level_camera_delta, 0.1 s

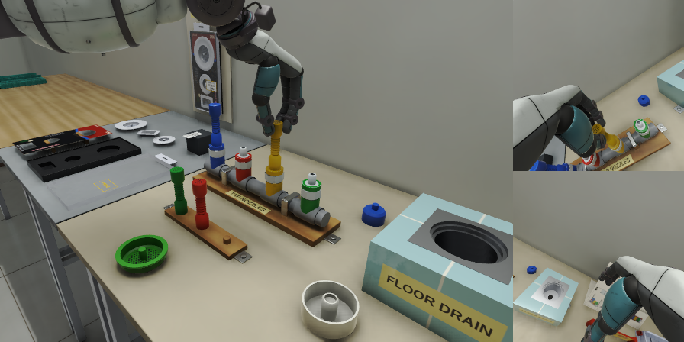R 309 23 224, 0 100 0, 77 0 64, 119, tips 21 -14 152, 30 130 154, 6 130 155. L 37 191 597, 0 100 1, -70 1 -71, 14, tips 21 -40 152, 34 -74 154, 9 -76 154. Base. Camera 379, 0 43 90, 100 0 0

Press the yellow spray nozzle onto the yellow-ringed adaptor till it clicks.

R501501502500500500500 L499512501499500501486t504474490i497514495m499515494 B500500500
